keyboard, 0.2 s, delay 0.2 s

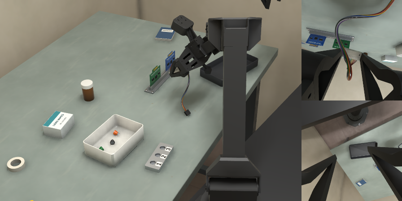R 323 578 1285, 1 100 -3, -65 -1 -76, 66. L 35 723 1159, -59 71 38, -57 -3 -82, 33. Camera 827, -3 58 81, 100 5 0

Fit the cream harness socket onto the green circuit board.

L> a8 r4 w20 i5 q1 j6 x5
